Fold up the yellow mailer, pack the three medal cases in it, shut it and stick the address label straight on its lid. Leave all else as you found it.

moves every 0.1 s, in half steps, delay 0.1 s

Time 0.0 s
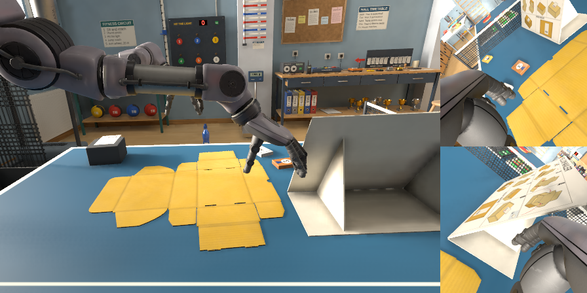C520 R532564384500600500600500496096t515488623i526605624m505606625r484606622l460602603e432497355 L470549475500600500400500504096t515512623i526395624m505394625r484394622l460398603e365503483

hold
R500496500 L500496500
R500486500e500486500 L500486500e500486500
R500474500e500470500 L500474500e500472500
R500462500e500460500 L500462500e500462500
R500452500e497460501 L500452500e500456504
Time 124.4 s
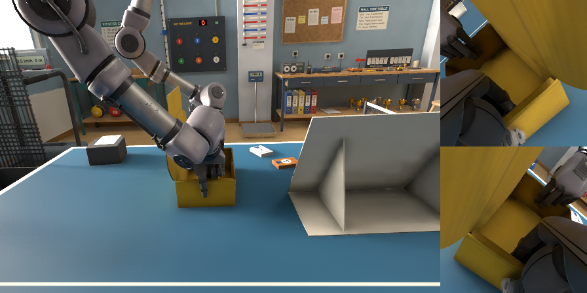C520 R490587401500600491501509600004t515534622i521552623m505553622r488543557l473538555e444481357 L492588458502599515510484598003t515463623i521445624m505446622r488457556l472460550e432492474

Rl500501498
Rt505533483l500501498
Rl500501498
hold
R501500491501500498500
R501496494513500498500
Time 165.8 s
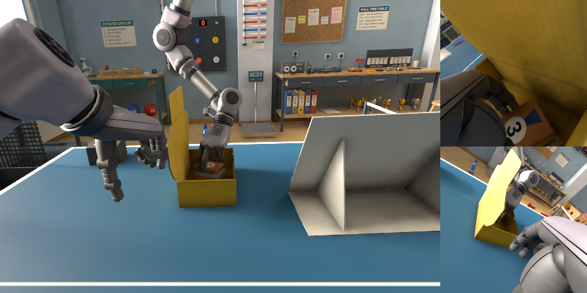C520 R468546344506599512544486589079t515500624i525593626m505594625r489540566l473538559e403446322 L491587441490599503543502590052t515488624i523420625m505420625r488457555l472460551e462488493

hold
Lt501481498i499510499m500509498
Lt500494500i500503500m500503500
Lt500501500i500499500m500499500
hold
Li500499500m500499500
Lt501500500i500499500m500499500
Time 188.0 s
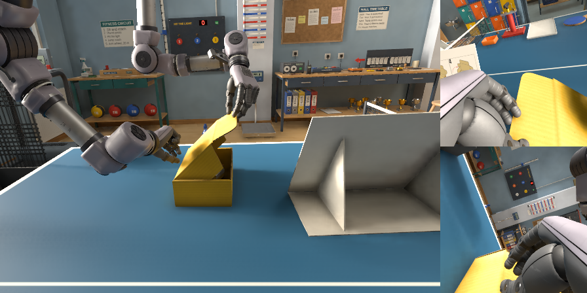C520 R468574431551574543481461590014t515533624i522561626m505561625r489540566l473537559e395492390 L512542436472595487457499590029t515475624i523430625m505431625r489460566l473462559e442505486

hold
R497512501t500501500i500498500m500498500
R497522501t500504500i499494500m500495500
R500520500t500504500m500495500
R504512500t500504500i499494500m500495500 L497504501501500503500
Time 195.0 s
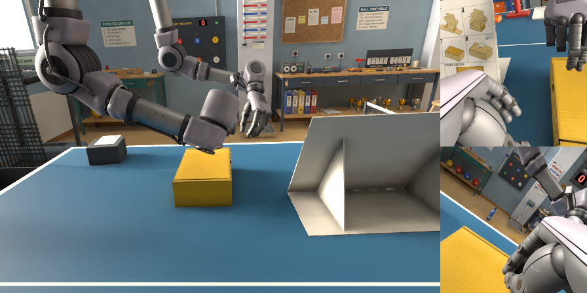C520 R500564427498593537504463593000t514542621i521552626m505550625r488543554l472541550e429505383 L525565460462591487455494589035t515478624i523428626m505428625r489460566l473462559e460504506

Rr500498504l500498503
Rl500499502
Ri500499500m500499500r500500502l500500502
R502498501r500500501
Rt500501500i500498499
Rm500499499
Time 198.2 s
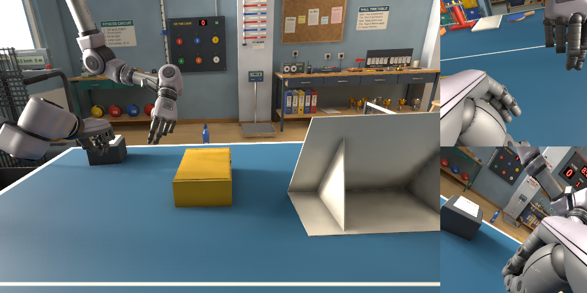C520 R415564424505593537521463590000t513540622i521549625m505550625r488541560l473539555e337505395 L445565453460591495472494596035t515478624i523428626m505428625r489460566l473462559e390504510

hold
R500504500 L500504500
R500518500e500518500 L500518500e500518500
R500534500e500536500 L500534500e500536500
R500546500e500546500 L500546500e500546500
R500550500e503544499 L500550500e501544498
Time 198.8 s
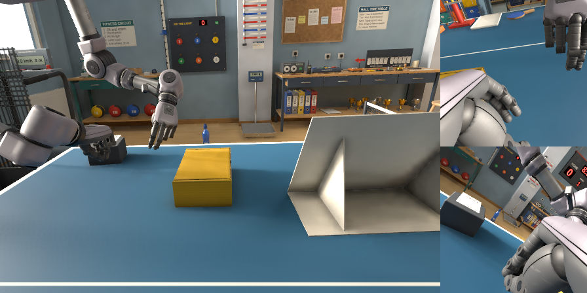C520 R415569424505593537521463590000t513540622i521549625m505550625r488541560l473539555e338508395 L445570453460591495472494596035t515478624i523428626m505428625r489460566l473462559e390507510

R500550500e503544499 L500550500e501544498
R500538500e497542501 L500538500e499542502
R500522500e496534502 L500522500e498534503
hold
hold
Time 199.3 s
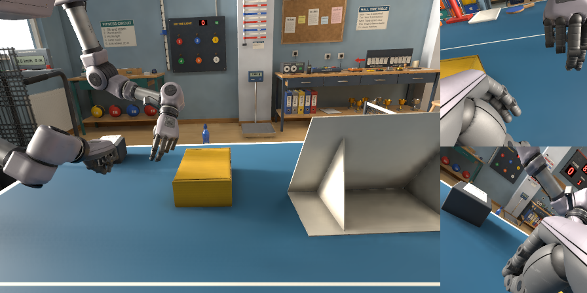C520 R415579424505593537521463590000t513540622i521549625m505550625r488541560l473539555e337519395 L445580453460591494472494596035t515478624i523428626m505428625r489460566l473462559e390518510

Rt501501500
hold
hold
Rt500498500i501507502m500503501r500500501 L473490533490500494500t500503500i500497500m500497500
Rt500482502i502520504m500518503r500499503l500499502 L447482568478500486500t500506500i501494500m500494500
Rt500464502i503537503m500536502r500499505l500499504 L429480590474500484500
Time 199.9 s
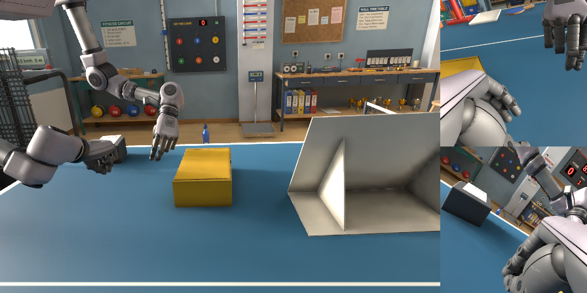C520 R415579424505593537521463590000t514539622i521550625m505550625r488541560l473539555e337520395 L444579454461592492472497596036t515478624i523428626m505427625r489460566l473462559e388518513

Rt500463500i504538500m500536499r500499505l500499504 L430478588473500483500
Ri503528498m500524498 L437478581473500483500
Rt501490499i502516497m500511498 L436478583473500483500
Ri501509497 L435480584474500484500
Ri501506497 L433480583474500484500
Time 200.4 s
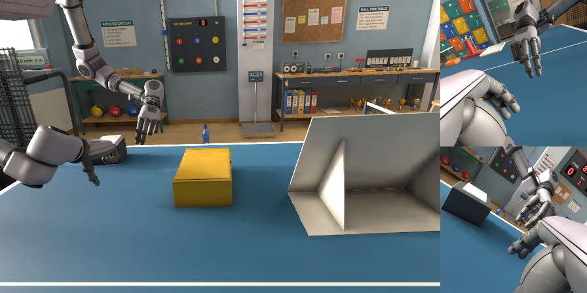C520 R415579424505593537521463590077t514499624i524590628m505592626r489540566l473538559e337520395 L426573476476592469474524593046t515484624i523422626m505422625r489460566l473462559e367507540

Rm500501500 L434480582474500482500
Rt500501500 L435480584474500482500
Rt501501500i500500499 L435480584474500484500
L435482584474500484500
L434482582473500483500
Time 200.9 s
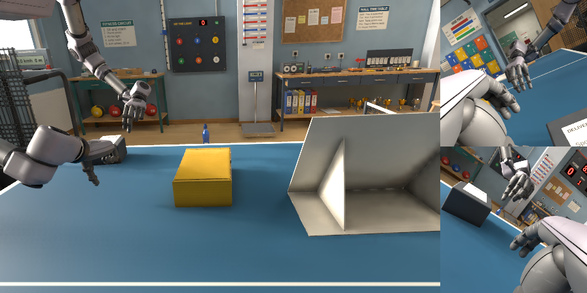C520 R415579424505593537521463590081t515499624i525595626m505594625r489540566l473538559e337520395 L410567497490585448480549585046t515484624i523422626m505422625r489460566l473462559e353490556

L434480582473500483500
L436480583475500483500
L435482584475500483500
L435482580474500484500
L438482575474500484500
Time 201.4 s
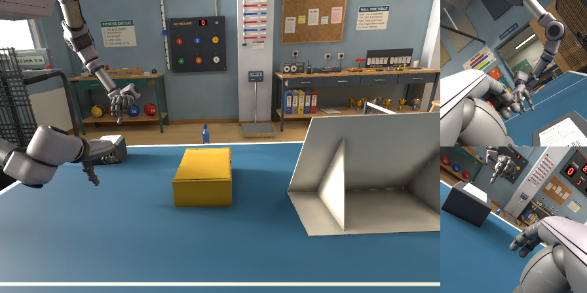C520 R415579425505593537521463590080t515499624i525594626m505594625r489540566l473538559e337520395 L393561518502571430489570571046t515484624i523422626m505422625r489460566l473462559e348481561

L462488547483500490500
L487496518
hold
hold
L499534497t500497500i500502500m500502500
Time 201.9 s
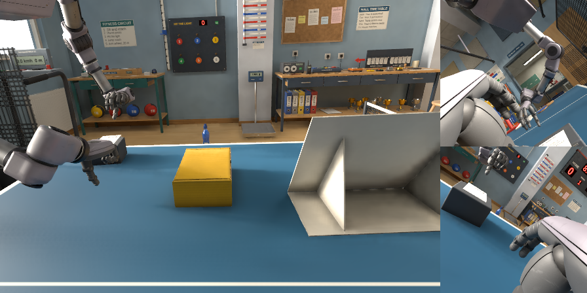C520 R415579424505593537521463590080t515499624i525594626m505594625r489540566l473538559e337520395 L385558528508561422494579561046t515484624i523422626m505422625r489460566l473462559e348483560

L500566493t500496500m500501500
L500576484t500489498i500505499m500504499r500499498l500500499
L501570482t500499500i500501500m500501500r500499500l500500501
L502554478t500503500m500501500r500500501l500500501
L502540473
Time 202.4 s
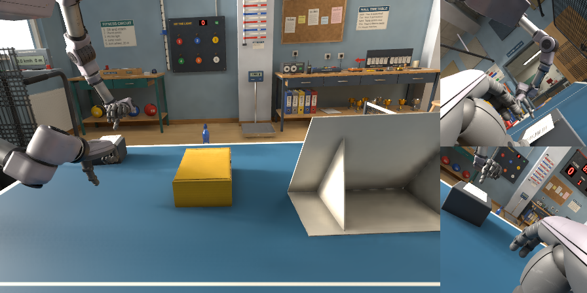C520 R415579424505593537521463590080t515499624i525594626m505594625r489540566l473538559e337520395 L385573526508561421494579561036t515476624i523426625m505425625r489460565l473462559e355497549

L500522481
hold
L501500503
hold
L502502497t500499500i500502500m500501500
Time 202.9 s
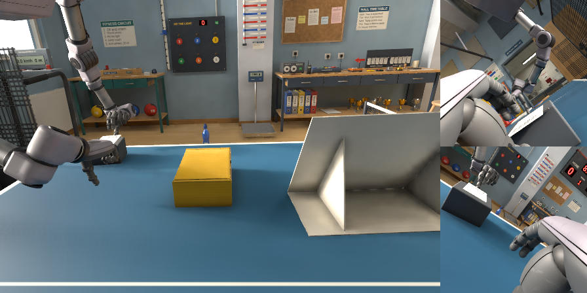C520 R415579425505593537521463590080t515499624i525594626m505594625r489540566l473538559e337520395 L385578522507561421494579561041t515481624i523425626m505425625r489460566l473462560e358502545

L502506485t500496500i499505500m500505500
L502508473i499506500
L503508469t500496500i499506500m500505500
L502504471t500497500i499506500m500504500
L503502472t500497500i499506500m500504500
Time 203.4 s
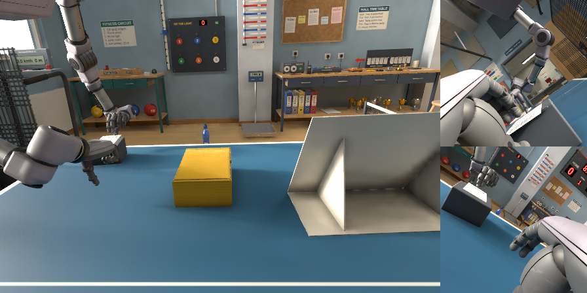C520 R415579424505593537521463590080t515499624i525594626m505594625r489540566l473538559e337520395 L385579517507562422495579561032t515478624i522431626m505430625r489460566l473462560e357503544

L501502475t500497500i499506499m500505500
L500502484t500496500i499506499m500505500
Lt500496500i500505500m500505500
Lt500496500m500505500
Lt500496500i500504500m500505500
